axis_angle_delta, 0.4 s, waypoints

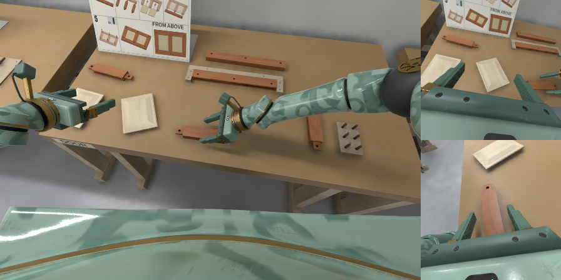R 436 24 898, 9 77 -63, 99 -13 -1, 70. L 437 329 1052, 79 -22 -58, -27 -96 0, 110. Base. Camera 97 2 1470, 47 1 -88, 2 -100 0

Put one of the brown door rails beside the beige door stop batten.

right position: 0.0 0.8 -1.9; rotation: -0.30 -0.84 -0.45 0.2
left position: 0.0 0.0 0.0
base: 0.0 0.0 0.0
